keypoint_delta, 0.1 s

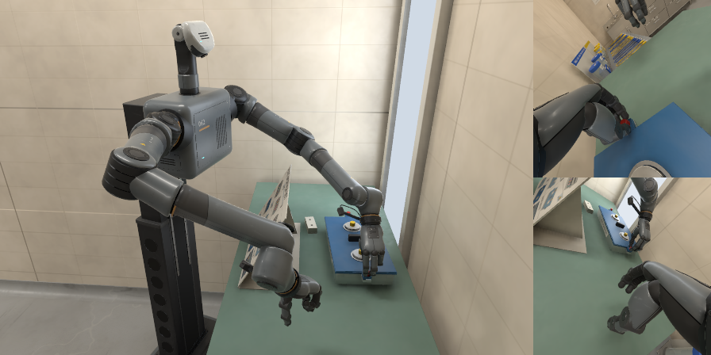R 70 670 706, 0 100 1, 72 -1 69, 58, tips 16 9 123, 27 83 125, 6 84 124, -13 40 66. L 303 734 950, 3 100 -9, 4 9 100, 7, tips 18 -37 123, 25 -61 125, 6 -58 125, -14 -43 56. Base. Camera 810, 0 40 91, 100 1 0

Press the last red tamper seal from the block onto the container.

R500500500504501504497501497t500500500i500500500m500500500r500500500 L501500501501501504500500495t500500500i500500500m500500500r500501500 B500500500
